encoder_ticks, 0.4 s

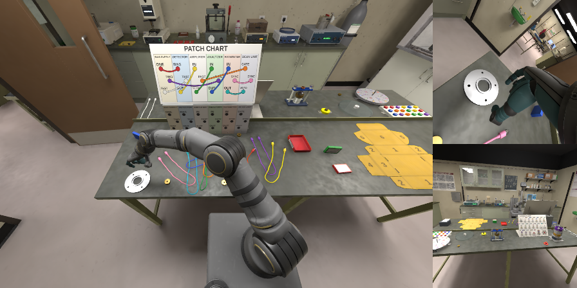R joints -34 50 29 68 2 35 -42, 365 508 108, 0 1 -100, 2 100 1, 37, tips 13 6 96, 13 74 100, 6 37 62. Torso joints 570. Base. Head 0 50. Camera 17 160 688, 64 0 -77, 0 -100 0
1658,2617,2381,2827,2076,2450,1565,37,13,6,96,13,74,100,6,37,62,570,0,0,2048,2049,2617

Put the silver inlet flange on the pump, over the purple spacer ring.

1599,2698,2345,2795,2049,2413,1588,31,13,11,92,13,68,94,6,37,62,570,0,0,2048,2049,2617
